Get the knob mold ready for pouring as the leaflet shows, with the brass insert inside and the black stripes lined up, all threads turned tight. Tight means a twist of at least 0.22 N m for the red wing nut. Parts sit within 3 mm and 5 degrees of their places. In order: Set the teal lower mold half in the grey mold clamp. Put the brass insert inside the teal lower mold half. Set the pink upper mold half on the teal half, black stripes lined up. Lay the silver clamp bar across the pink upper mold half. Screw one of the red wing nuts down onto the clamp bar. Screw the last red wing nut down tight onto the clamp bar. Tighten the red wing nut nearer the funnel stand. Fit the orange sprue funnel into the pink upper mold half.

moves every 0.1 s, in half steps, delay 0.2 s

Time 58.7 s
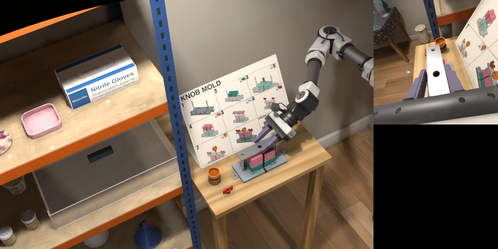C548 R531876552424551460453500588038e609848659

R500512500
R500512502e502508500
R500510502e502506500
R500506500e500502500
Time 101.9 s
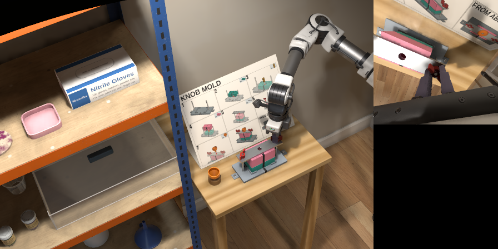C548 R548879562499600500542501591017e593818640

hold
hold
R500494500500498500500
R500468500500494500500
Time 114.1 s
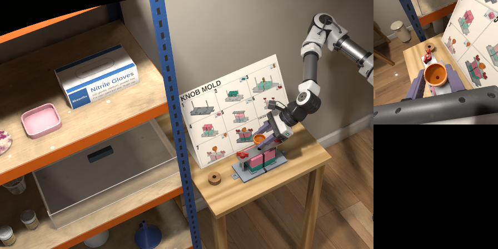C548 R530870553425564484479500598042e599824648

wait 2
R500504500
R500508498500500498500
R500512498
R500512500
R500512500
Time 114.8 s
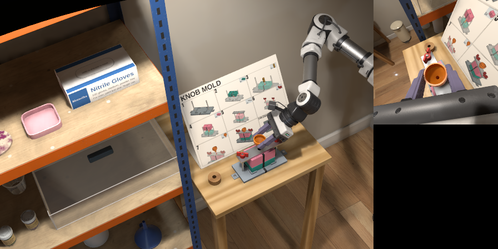C548 R530870553425564484479500598042e598825648

R500512500
R500514500
R500512500
R500512500
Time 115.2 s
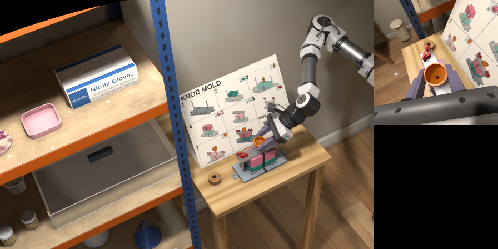C548 R530873552425565484479500598042e598826648

R500512500
R500510500
R500506500
hold
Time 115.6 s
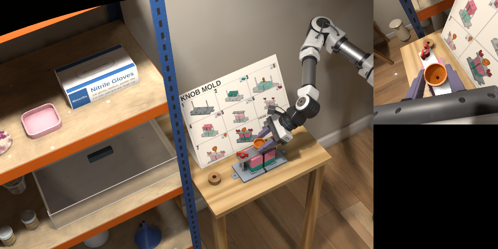C548 R530876552425565484479500598042e597828648

hold
R500502500500498500514
hold
R500502500500500498500
hold
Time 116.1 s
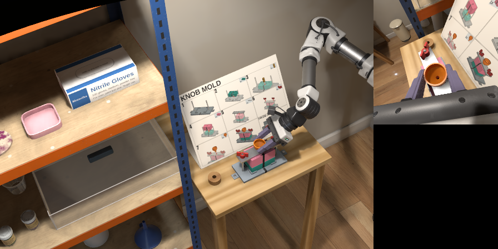C548 R530876552425564484478500598042e597828649

hold
hold
R504492502e504490500
R514476504e512478504
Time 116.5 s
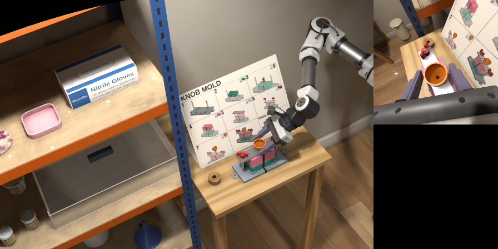C548 R530876552426565484478500598056e597828648

R528454505e520468507
R538436507e530460513
R542430509e536458515
R540432509e536460515
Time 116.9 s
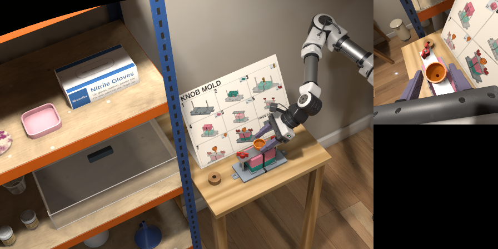C548 R533871553426565484479500598056e600825649

R534444507
R526458505
R516472504
hold
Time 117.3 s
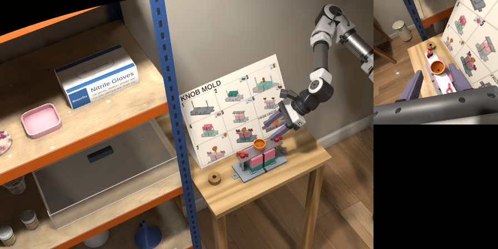C548 R541858555426565484479500598056e606817652

R502496500
hold
hold
hold
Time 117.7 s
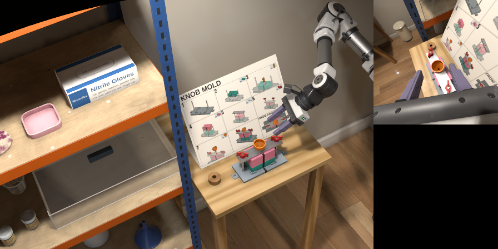C548 R543854555426565484479500598056e608815652

hold
hold
hold
hold
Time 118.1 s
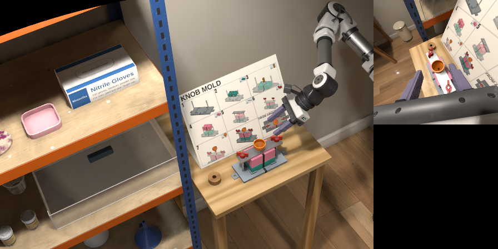C548 R543854555426565484479500598056e608815652

hold
hold
hold
hold
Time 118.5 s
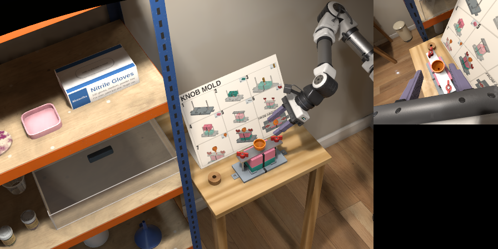C548 R543854555426565484479500598056e608815652

done
